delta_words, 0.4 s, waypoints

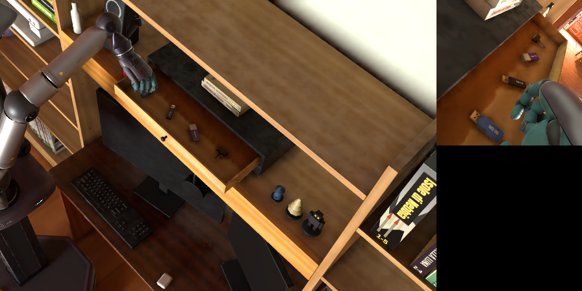R -113 1308 1116, 1 100 1, 80 0 -60, 18, tips 17 23 106, 17 70 108, 6 44 74, -10 40 66, -21 40 59. Camera 2909, 8 82 57, 99 -10 0

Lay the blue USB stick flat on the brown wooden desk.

R right 14 down 41 away 4 cw 6 close 3t500502501i500499500m500500500r500500501l500500500
